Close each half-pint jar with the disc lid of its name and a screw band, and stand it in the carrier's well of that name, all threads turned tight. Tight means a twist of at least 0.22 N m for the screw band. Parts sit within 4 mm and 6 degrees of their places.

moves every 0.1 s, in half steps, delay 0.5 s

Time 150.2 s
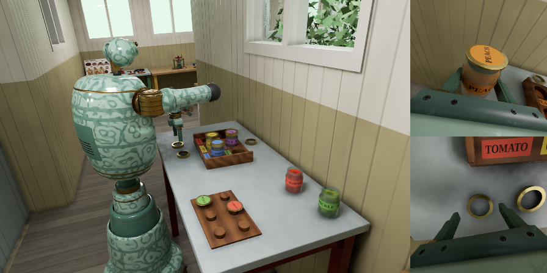C523 R450654603500600500541500409088e504577559 L466623674584534542544500410066e356579671

hold
hold
L499496498
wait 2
R496506495 L499496498
R495516493
R493528492
R493536494
R496528495
R498518496
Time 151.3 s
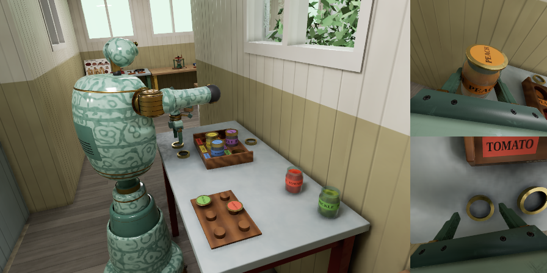C523 R450657603500600500541500409088e503578560 L466623674584534542544500410066e356579671

R499508498
R497504499
hold
R499500498500500500472
hold
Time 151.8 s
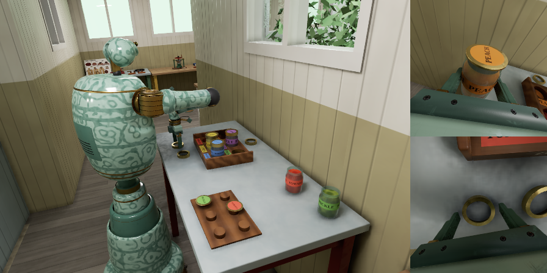C523 R448663602500600500542500409088e503582560 L467623674584534542544500410066e356579671

hold
hold
hold
hold
R500484500
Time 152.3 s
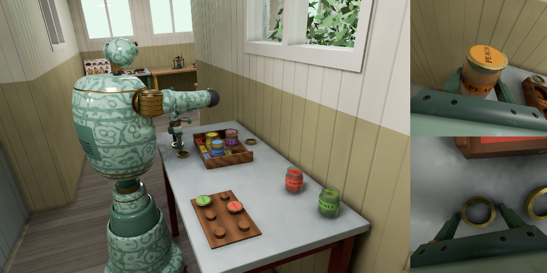C523 R448665602500600500541500409087e502583560 L467623674584534542544500410066e356579671

R500462500
R500432500503496501500
R501408502503492501500 L498496496
R505392507503492501500 L501496491500502500500
R511386511504492498500 L506496483500504500500
R519386516504490498500 L513496469500506500500
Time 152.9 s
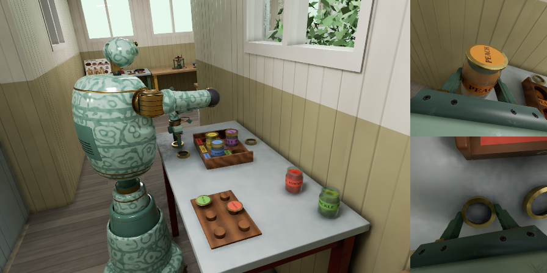C523 R448663602500600500541500409070e503583560 L467623674584534542544500410066e356579671

R525388520504488500500 L518498454500510500500
R535392527504490500500e505440474 L525498440500514500500
R541398533504490500500e502452480 L530496430499516498500
R551406542504490500500e497454482 L530496425499516498500
R558412548504490500500 L532498424500518500500
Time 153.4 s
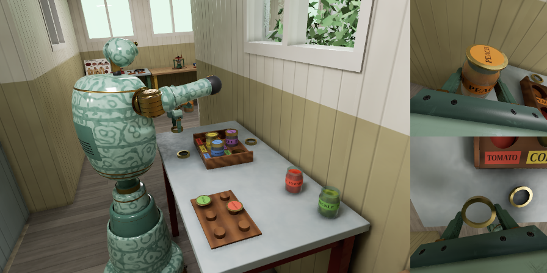C523 R450637604500600503547503412070e505567557 L468623671585534540543500410066e357579671

R566422551504490498500 L532498424500518500500
R570430556504490498500 L530496425502518499500
R570446556506490500500 L528498426500518500500
R564466552506488500500 L527498433499516498500e539498489
R550502538506488500500 L523496445499512498500
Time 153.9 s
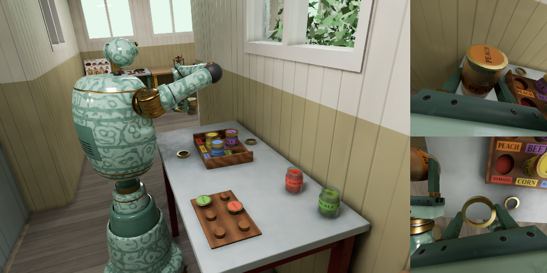C523 R462611613499600507556506417070e506551551 L475623655589534529531500405066e364580670

R529534525506490498500 L517496456500510500500
R513544510 L508496473500506500500
R503532501 L504498483500504500500
R497516499 L501498491
R497506499 L500496494
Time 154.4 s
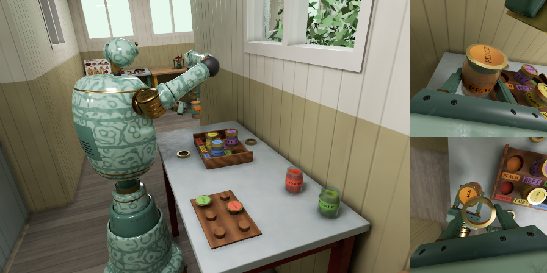C523 R479597627498599510564509423070e503544551 L483623636593534515516500401066e376581667

hold
hold
R499500498
hold
hold
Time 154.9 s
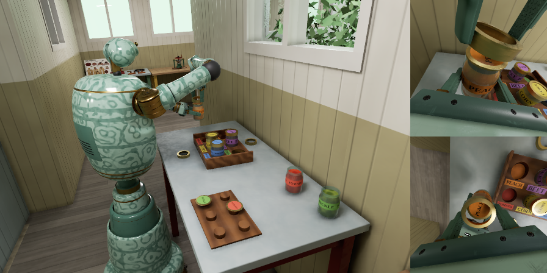C523 R482604629499599512566510426070e504549552 L486623631593535511512500401066e380580665

hold
R498504494497500499500
R496508491
R497510493
R498510496
R498506501
R500502504499500498500
R498500505497500499500
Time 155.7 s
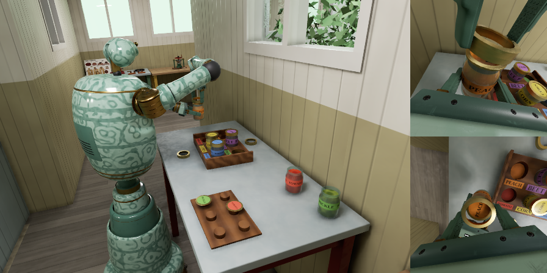C523 R482606629499599511566509426070e504549553 L486623631593535511511500401066e380580665

R498500505495500498500
R498502501488500498500
R499504498484500498500
R498508496487500501500
R498510496492502501500
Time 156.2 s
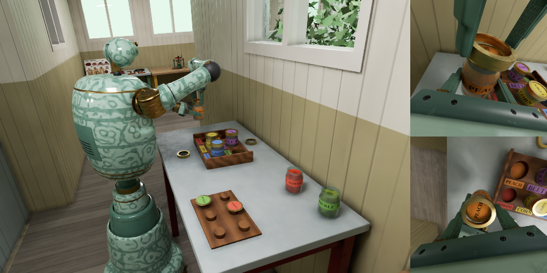C523 R482608629499599511566508426070e504550553 L486623631593535511512500401066e380580665

R498506496496516502500 L499498498
R499502498498534501500
R497500499500566500500
R499500498500594500500
R499500498500608500500
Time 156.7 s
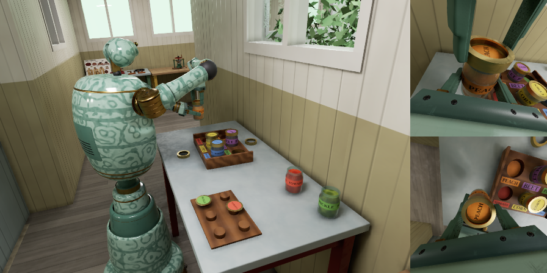C523 R482609629500600500566500425070e501549558 L486623631593535511511500401066e380580665

R499500498500610500500
R499500498500610500500 L499496498499500498500
R499500498500610500500
R499500498500612500500e503518503
R499500498499612498500
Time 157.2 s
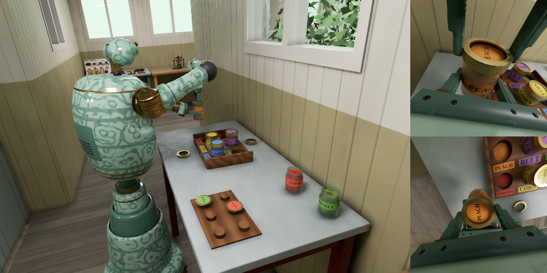C523 R482610629500600500517500401070e500551559 L486623631593535511511500401066e380580665

R499502498499610498500
R499500498500610500500 L498496501
R499500498500610500500
R499502498497610499500
R499502498497610499500
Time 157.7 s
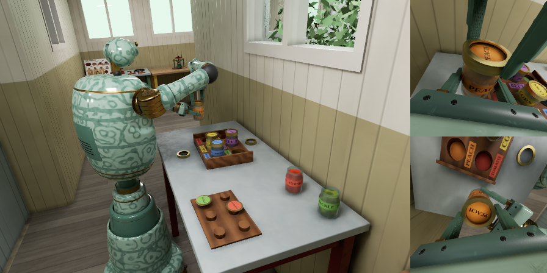C523 R482610629500600500425500433070e501553558 L486623630593534511511500401066e380581665

R499502498497612499500
R499500498499612498500e502518504
R498502496497610499500
R498502496497610499500
R498502496497610499500
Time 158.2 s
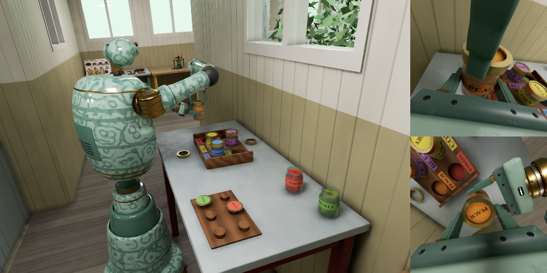C523 R482610629500600500404500527070e502556559 L486623630593534510511500401066e380581665

R499502498497610499500 L498496501
R498502496497610499500
R498502496497612499500e500522504
R498500496498610501500
R499502498498610501500
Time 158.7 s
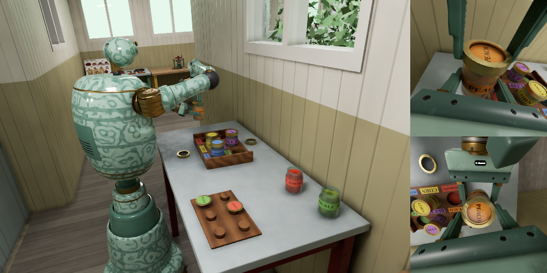C523 R482610629500600500473500596070e503561559 L486623630593534510511500401066e380581665

R499502498498608501500
R498502496498590501500
R498500496498566501500
R498500496498536501500
hold
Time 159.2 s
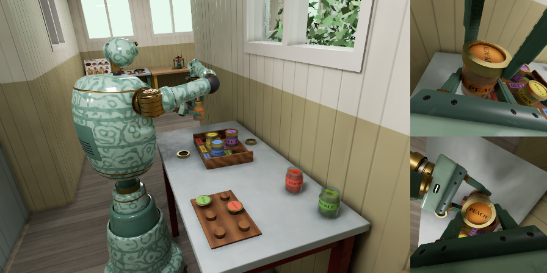C523 R482611629500600500567500575070e503566560 L486623630593535510511500401066e380580665

hold
R499500498498500501512
hold
R499500498
hold
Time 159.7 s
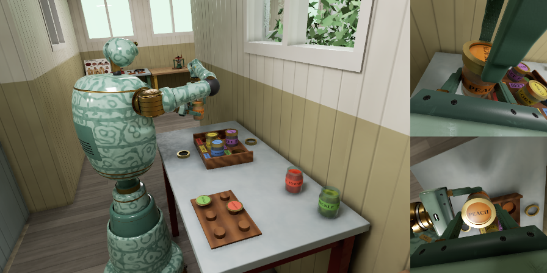C523 R482611629500600500597500523070e503569561 L486623630593535510511500401066e380580665

R497498499500496500500
R497498499502476499500
R499498498502452499500
R499498498500424500500
R499498498501404502500
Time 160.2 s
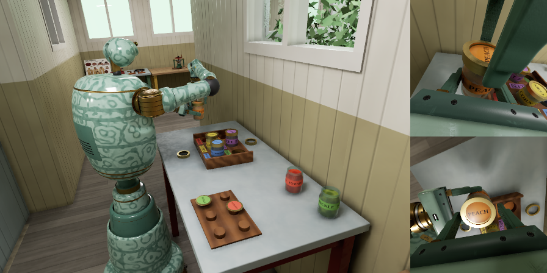C523 R482611629500600499597501523082e503569561 L486623631593534511511500401066e380581665

R497498499501396502500e501488497
R499498498500394500500
R500498500500392500500
R500498500503394501500
R497498499503394501500
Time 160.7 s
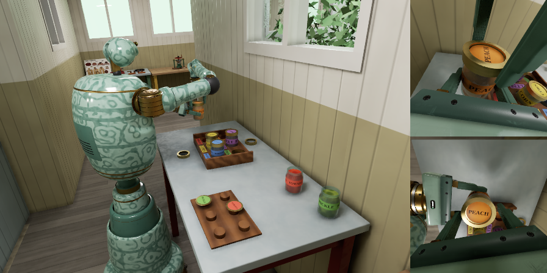C523 R482611629500600499580501561082e503567560 L486623631593534511511500401066e380581665

R499498498500394500500
R498498501500394500500
R498498501501392502500
R499498498503392501500
R499498498503394501500
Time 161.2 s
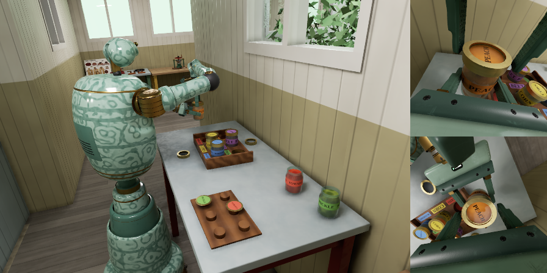C523 R482611629500600499495501600082e503563560 L486623631593534511511500401066e380581665

R499498498502394499500
R497498499500392500500
R497498499500394500500
R498498501501394502500
R499498498501394502500
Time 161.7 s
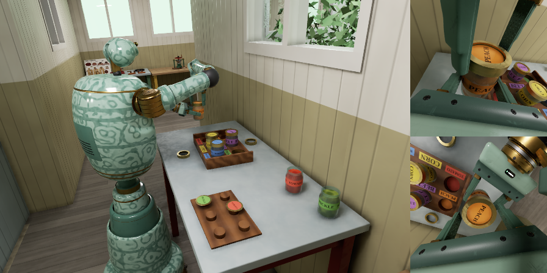C523 R482611629500600500414500551082e502558559 L486623631593534511511500401066e380581665

R499498498502392499500
R499498498502394499500
R499498498501394502500
R499498498501394502500
R498498501502392499500
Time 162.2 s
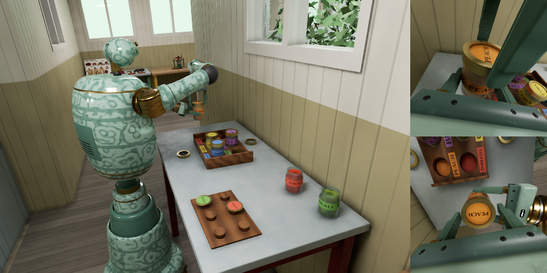C523 R482611629500600500410500457082e502554559 L486623631593534511511500401066e380581665

R497500499502392499500
R497500499500396500500
R499498498500414500500
R499498498500436500500
R499498498500464500500
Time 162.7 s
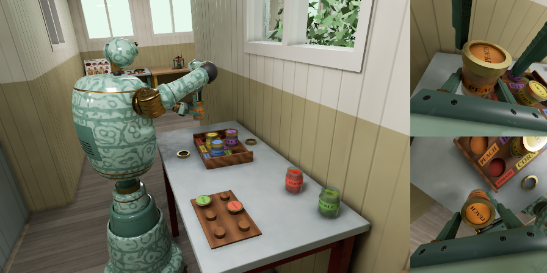C523 R482611629499600500484500401082e501552558 L486623631593534511511500401066e380581665

hold
hold
R497498499500502500482
hold
R499500498500500500500
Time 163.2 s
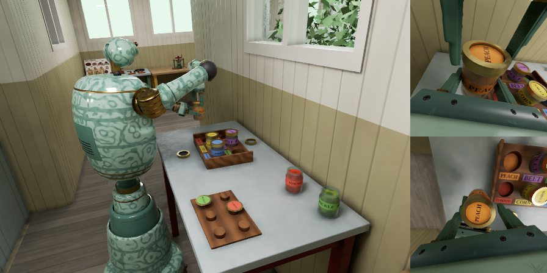C523 R482611629500600500557500418082e500550558 L486623631593534511511500401066e380581665

R499500498
R499500498500504500500
R499498498500524500492e503510503
R499498498500548500500
R499500498500574500500
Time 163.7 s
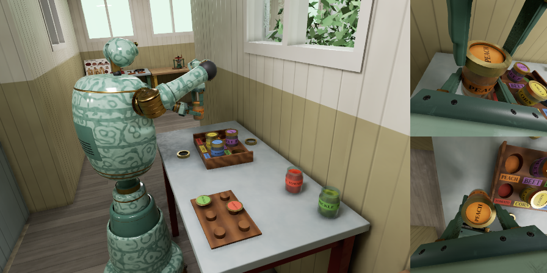C523 R482611629500600500559500419070e500550559 L486623631593534511511500401066e380581665

R499502498500594500500
R499500498498604501500
R499500498498606501500
R499500498499606498500
R499500498499606498500
R499500498500606500500
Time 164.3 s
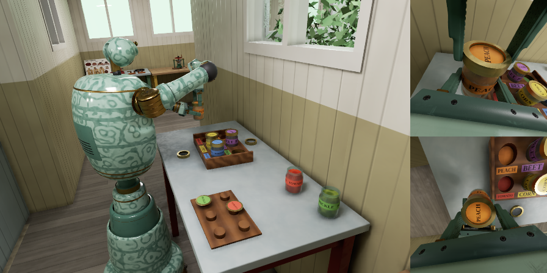C523 R481611629500600500530500405070e501551558 L486623631593534511511500401066e380580665

R499500498500606500500
R499500498497604499500
R499500498497606499500
R499500498499606498500
R498500496500604500500e506520500
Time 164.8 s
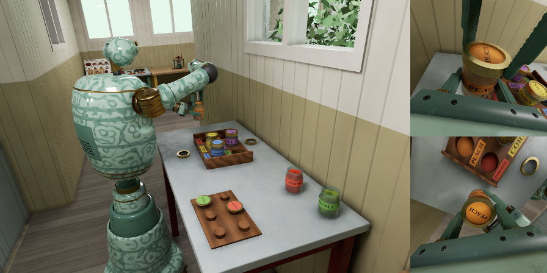C523 R482611629500600500440500420070e501553559 L486623631593534510511500401066e380581665

R500500496500590500500
R499500498499574498500
R499500498499552498500
R497500497499534498500
R499500498500526500500
